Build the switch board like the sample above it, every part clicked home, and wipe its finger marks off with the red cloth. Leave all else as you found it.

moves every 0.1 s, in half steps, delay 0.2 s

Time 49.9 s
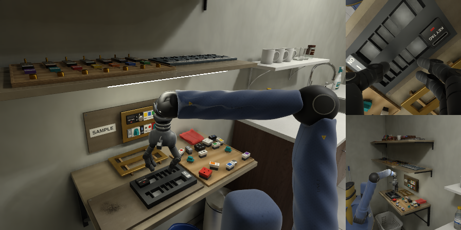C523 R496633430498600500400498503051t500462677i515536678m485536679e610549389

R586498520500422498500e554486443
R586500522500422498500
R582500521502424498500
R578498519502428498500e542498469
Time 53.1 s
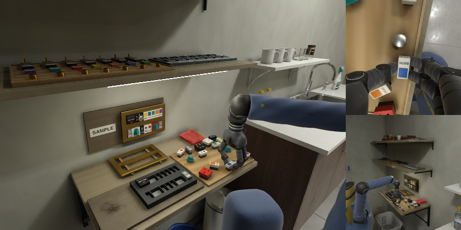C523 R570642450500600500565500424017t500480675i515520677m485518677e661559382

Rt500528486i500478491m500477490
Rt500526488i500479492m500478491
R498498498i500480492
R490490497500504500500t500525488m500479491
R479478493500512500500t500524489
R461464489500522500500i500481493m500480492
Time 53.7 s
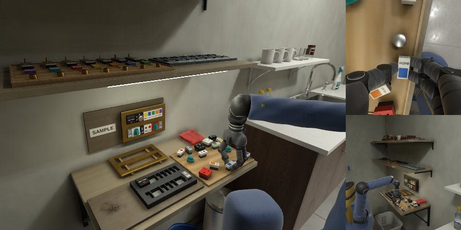C523 R570642450500600500565500424015t500481675i515519677m485518677e661559382

R446456485500532500500
R424454480500546500500t500523490e445478507
R408460475500556500500e437480516
R397474472500560500500e439490530
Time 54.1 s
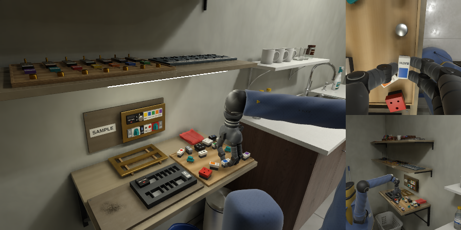C523 R561635448500600500549500413015t500481675i515519677m485518677e651555382

R395490472500562502500e438492526
R395496472500566502500t500522490i500483493m500481492e435490519
R393496471500566502500e435494532
R393498471500564502500m500482493e433496529
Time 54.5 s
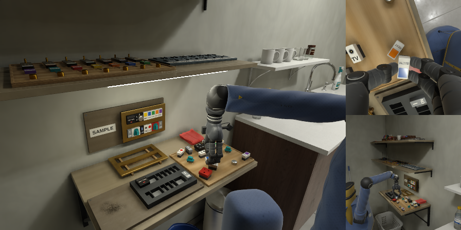C523 R539631442501600500506500400016t500480675i515519677m485518677e636552386

R395500474500564502500e433496521
R397498472500564502500e432500527
R403498475500560502500e435506536
R414500478500552502500e441502518
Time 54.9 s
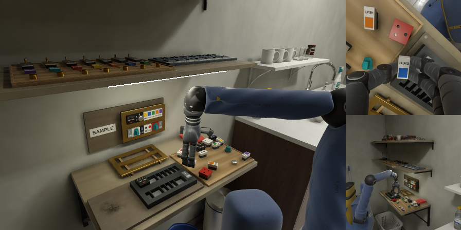C523 R517631437501600500458501409016t500480675i515519677m485518677e619550390

R426502480500544502500e450500509
R442504482500534502500e462504515
R455506488500526502500
R469506492500518502500
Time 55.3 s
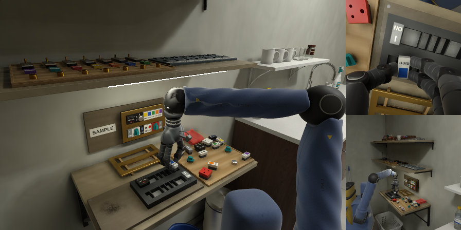C523 R499631432501600500428501430016t500480675i515519677m485518677e606550393

R481504493500512502500
R491502495
hold
hold
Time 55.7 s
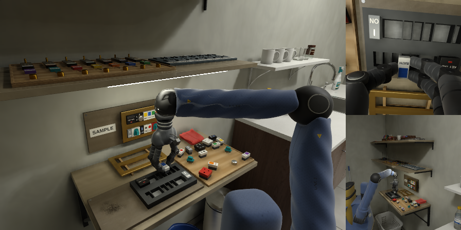C523 R494633431500600500421500439016t500480675i515519677m485518677e604551396

hold
R496500497500498500500
R494502497498494502500
R496504497
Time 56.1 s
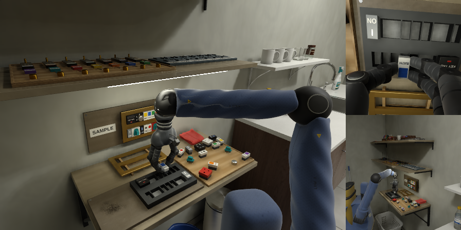C523 R493633431500600500421500439016t500480675i515519677m485518677e604551396

R498504500500498500500
R498506498
R498508498
hold
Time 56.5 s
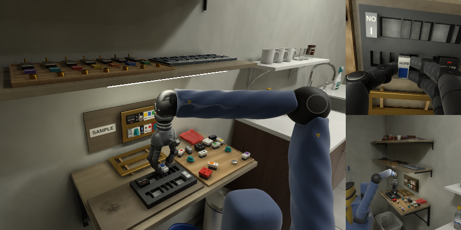C523 R493634431499600499422499437016t500480675i515519677m485518677e604552398

R498500498
hold
hold
R499498496
